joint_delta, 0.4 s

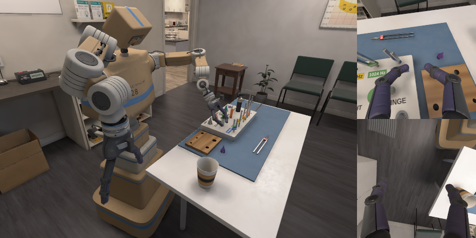R joints 138 14 124 67 66 57 100, 418 -528 251, 0 0 -100, 0 100 0, 126, tips 0 -74 146, 0 74 147. L joints 102 24 -106 98 -49 -28 -132, 566 115 120, 65 -23 -73, -34 -94 -1, 33, tips 0 25 146, 0 -24 146. Torso joints 382. Base. Camera 692 -802 634, -35 80 -49, 91 41 2

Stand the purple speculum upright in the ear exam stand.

L426385480373612505392500i500500500 B500500500
